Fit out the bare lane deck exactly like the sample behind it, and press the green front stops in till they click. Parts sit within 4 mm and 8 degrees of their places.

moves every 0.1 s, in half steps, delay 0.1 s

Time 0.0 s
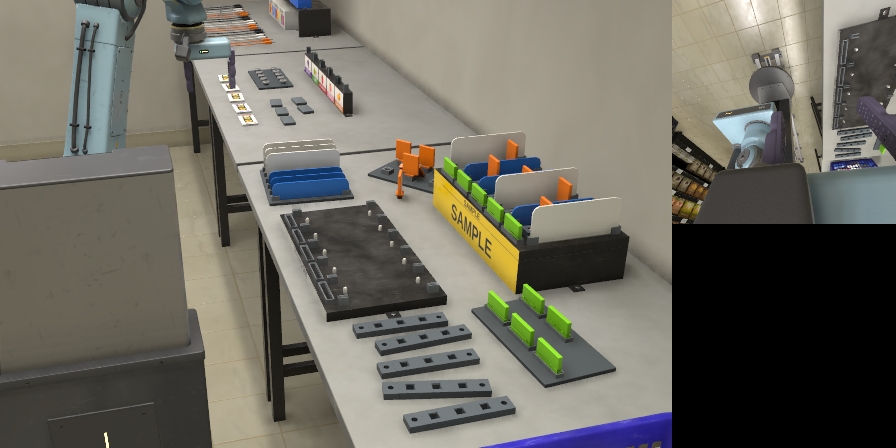C526 R427616643500600500596500527072e416553563

hold
B505500500
B518500500
B533500500
B543500500
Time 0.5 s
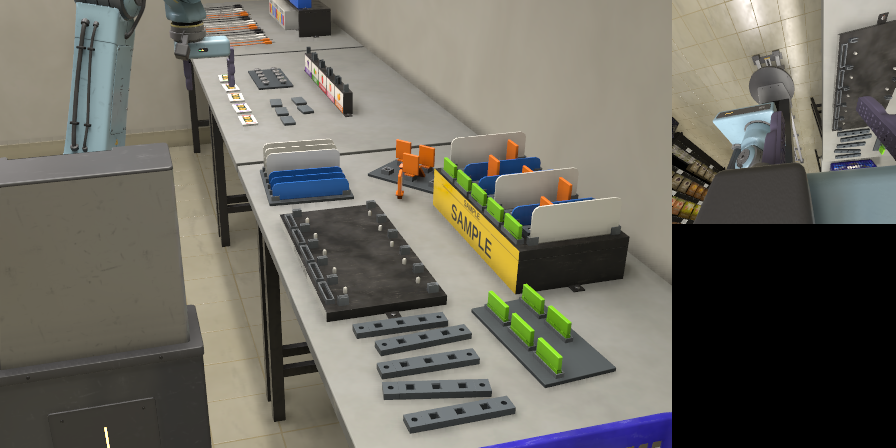C526 R425616650500600501596500527072e414553570

B542500500
B532500500
B515500500
B503500496
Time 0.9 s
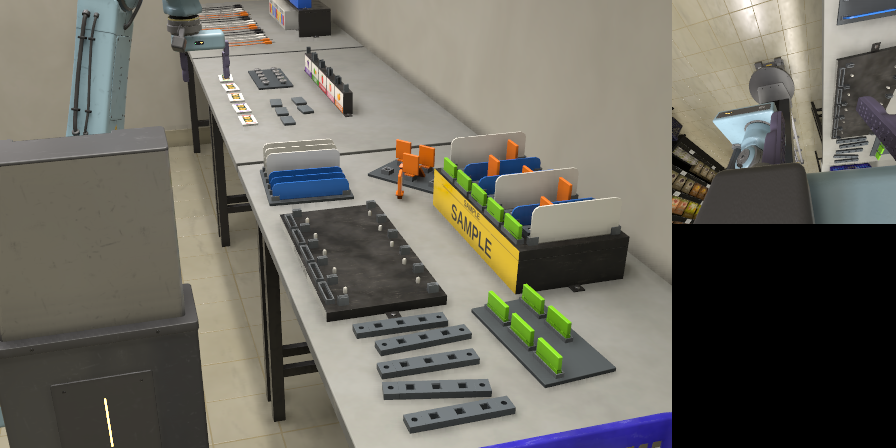C526 R422617664500600500596500527072e410553584

B498500488
B498500479
B499500469
B500500460
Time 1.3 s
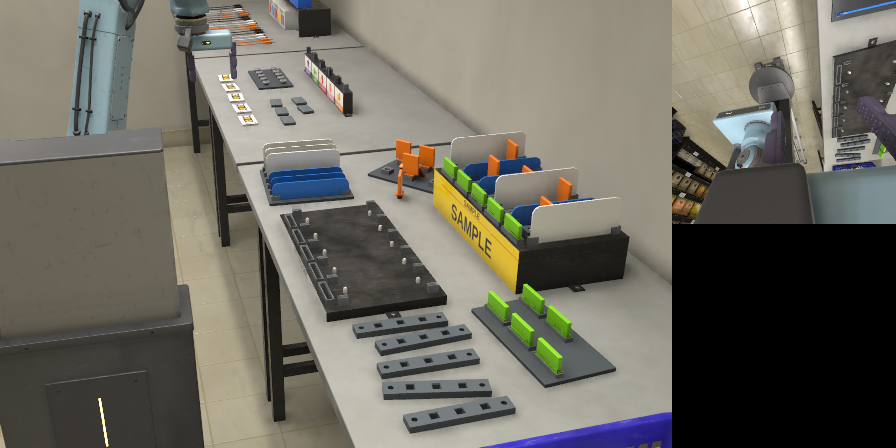C526 R429616661500600500598500521072e412553582

B501500451
B501500444
B500500436
B500500430
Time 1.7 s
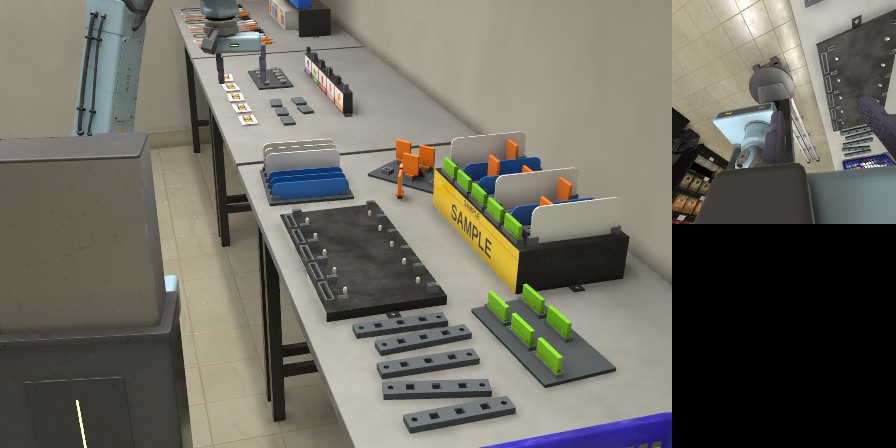C526 R447616655500600500600500504072e418553580

B500500426
B500500423
B500500421
B500500419
